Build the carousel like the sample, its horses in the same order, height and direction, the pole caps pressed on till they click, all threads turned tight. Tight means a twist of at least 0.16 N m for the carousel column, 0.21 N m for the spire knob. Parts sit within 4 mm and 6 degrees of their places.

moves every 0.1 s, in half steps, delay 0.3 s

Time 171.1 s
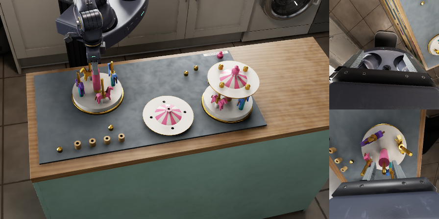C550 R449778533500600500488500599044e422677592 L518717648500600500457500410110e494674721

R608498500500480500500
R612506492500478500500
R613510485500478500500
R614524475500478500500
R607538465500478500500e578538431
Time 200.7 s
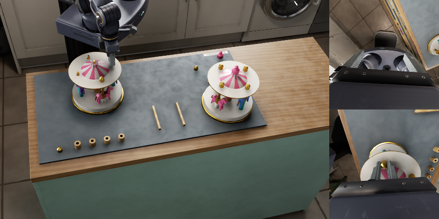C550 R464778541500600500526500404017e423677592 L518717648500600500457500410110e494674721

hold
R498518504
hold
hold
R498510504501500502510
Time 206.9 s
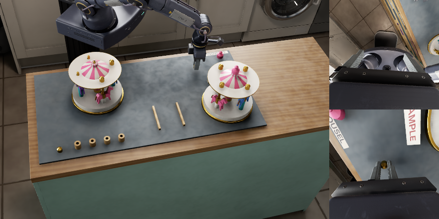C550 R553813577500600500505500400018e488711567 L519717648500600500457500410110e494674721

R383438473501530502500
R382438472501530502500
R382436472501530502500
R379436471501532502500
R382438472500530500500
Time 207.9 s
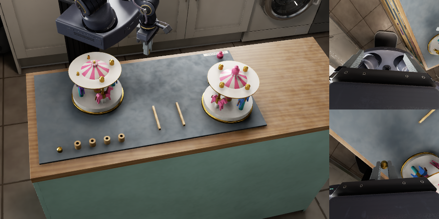C550 R496780562501600500455500411018e432679582 L518717648500600500457500410110e494674721

R378478469500532500500
R379490471500532500500
R390496473501528502500
R401498476501524502500
R427498481498518501500
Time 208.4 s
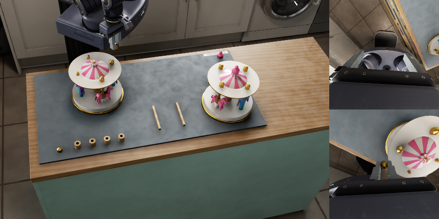C550 R463769554501600500432500427018e415675604 L518717648500600500457500410110e494674721

R455500488498512501500
R480500494
hold
R498498501
hold
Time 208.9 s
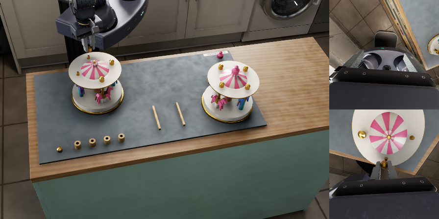C550 R441769548500600500418500442018e413675613 L518717648500600500457500410110e494674721

hold
R499502503
R498506501
R498508501
R498508501
R498508501
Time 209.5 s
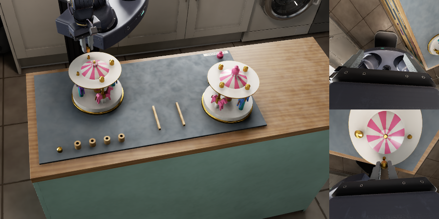C550 R440769548500600500418500442018e413675613 L518717648500600500457500410110e494674721

R498508501
R499510503
R499510503
R501510502
R500510500
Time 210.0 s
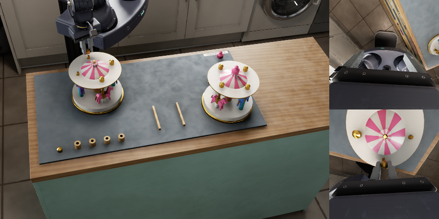C550 R440772548500600500418500442018e414675611 L518717648500600500457500410110e494674721

R498510501
R499510503
R499510503
R498510501
R498510501
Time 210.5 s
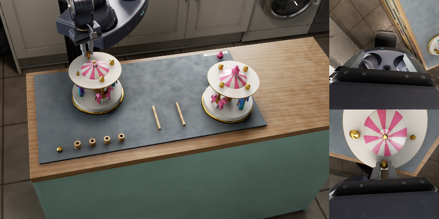C550 R440775548500600500418500442018e415675609 L518717648500600500457500410110e494674721

R501510502
R499510503
R499510503
R499516503
R499520503
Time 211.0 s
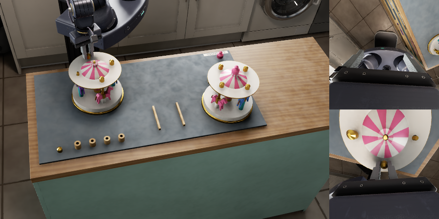C550 R440778548500600500418500442018e416675608 L518717648500600500457500410110e494674721

hold
hold
hold
R498508501501500502510
R498502501
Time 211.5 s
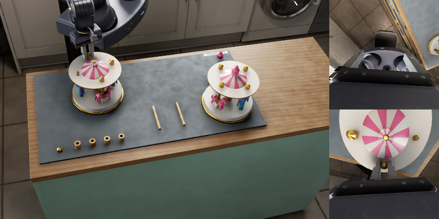C550 R440779548500600499418500442018e416675607 L518718649500600500457500410110e494674721

R498502501
hold
hold
R499484503
R499470503
R499462503
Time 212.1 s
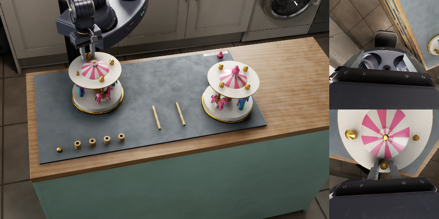C550 R440779548499600500418499442028e416675607 L518717648500600500457500410110e494674721

R500464500500500500506
R495476491500502500500
R485492483500506500500
R472498461500512500500
R458500439500516500500
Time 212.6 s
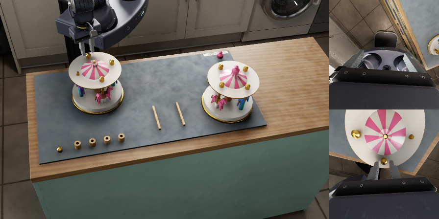C550 R440772548499600499418499442028e414675611 L518717648500600500457500410110e494674721

R449500416500522500500
R445502402500526500500
R449512398500526500500
R455522396500528500500
R464538395498526501500
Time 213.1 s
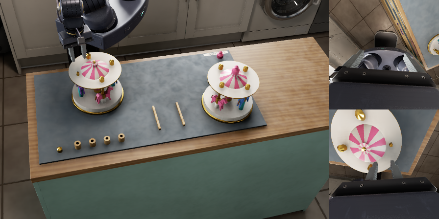C550 R431771534500600500412500453034e419675602 L518717648500600500457500410110e494674721

R470552389497528499500
R477558390497528499500e521566389
R483562388498528501500
R491564386498528501500
R501562387497526499500
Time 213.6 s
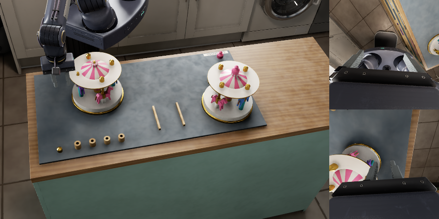C550 R420779505500600501403500477034e429684573 L518717648500600500457500410110e494674721

R509562392497524499500
R512562401497524499500
R512556427499518498500
R509548453500512500500
R505534478
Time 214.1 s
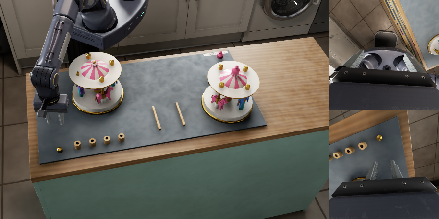C550 R418796474500600501400500502034e433710546 L518717648500600500457500410110e494674721

R501520495
R498506501497500499500
hold
hold
R501508502
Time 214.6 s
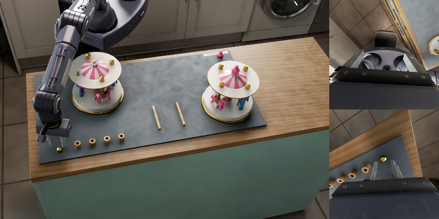C550 R420808462500600501401500512034e433729536 L518717648500600500457500410110e494674721

R503518501
R501528502
R501530502
R499526503
R499516503
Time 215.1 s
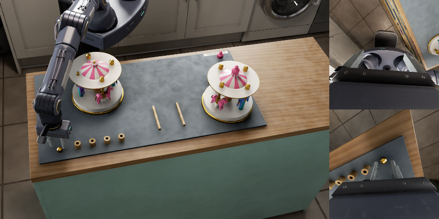C550 R420811462500600500401500511034e433731536 L518717648500600500457500410110e494674721

hold
hold
R499498503500500500466
hold
R499498503
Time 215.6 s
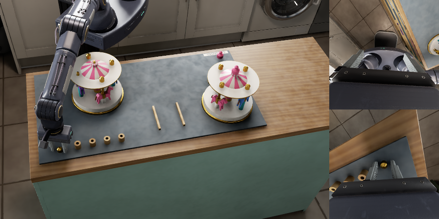C550 R420817461500600500401500512034e433734535 L518717648500600500457500410110e494674721

hold
hold
hold
hold
hold
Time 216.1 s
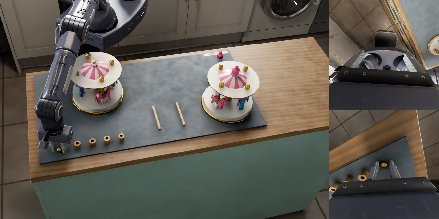C550 R420817461500600500401500512020e433734535 L518717648500600500457500410110e494674721

R499490503
R500478504500502500500
R503462517500506500500
R505446532500512500500
R508430551500522500500
R510420569500532500500
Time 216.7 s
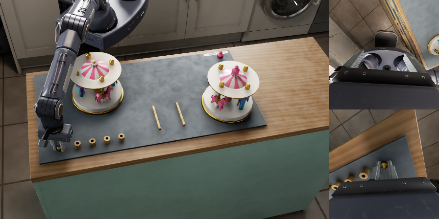C550 R421814462500600500401500513018e433733535 L518717648500600500457500410110e494674721

R514414585500538500500
R518414595500542500500
R518414599502544499500
R517412600502546499500
R517418600503546501500
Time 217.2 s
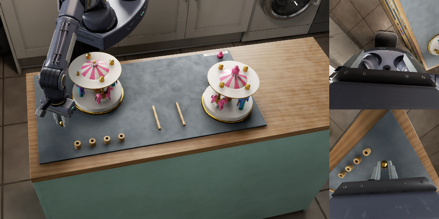C550 R424794479500600499408500539018e436707548 L518717648500600501457500410110e494674721

R518428599503544501500
R518442602503546501500
R516458598500544500500
R513476583500538500500
R512488570502532499500
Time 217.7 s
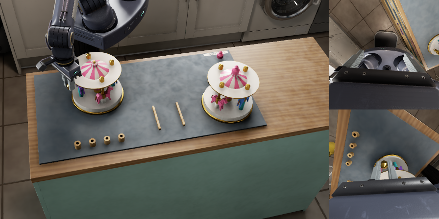C550 R429773505500600500432500573018e434683574 L518717648500600501457500410110e494674721

R510496548503522501500
R506498529501514502500
hold
R500498504
hold
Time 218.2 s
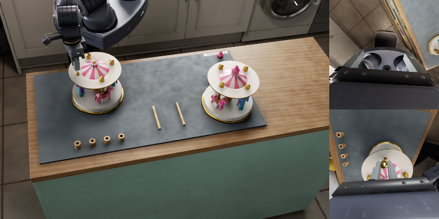C550 R433769524500600500456500590018e421677593 L518717648500600500457500410110e494674721

hold
R499500503
R499504503
R499506503
R498506501499500498500
R498508501
R499508503
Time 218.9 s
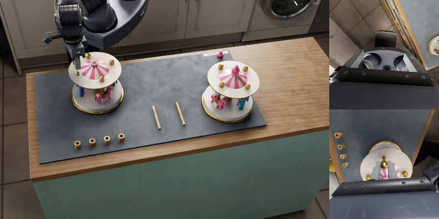C550 R433770525500600500457499591018e420676594 L518717648500600500457500410110e494674721

R499508503
R499510503
R499510503
R499508503
R499508503
